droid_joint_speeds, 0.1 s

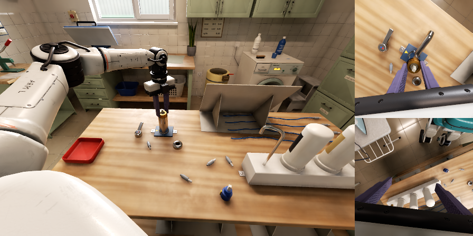R joints 154 33 -126 71 -43 112 -149, 419 -267 480, 0 0 -100, 0 100 0, 128. L joints 107 51 -116 66 -75 83 85, 551 430 134, 0 0 -100, 96 -29 0, 38. Torso joints 389. Head 35 38. Camera 142 51 531, 64 45 -62, 58 -82 0

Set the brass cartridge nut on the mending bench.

[0.00, 0.00, 0.00, 0.00, 0.00, 0.00, 0.00, 0.00, 0.03, -0.02, -0.05, 0.01, 0.02, -0.03, 2.09, 0.79, 0.001, 0.00, 0.00]
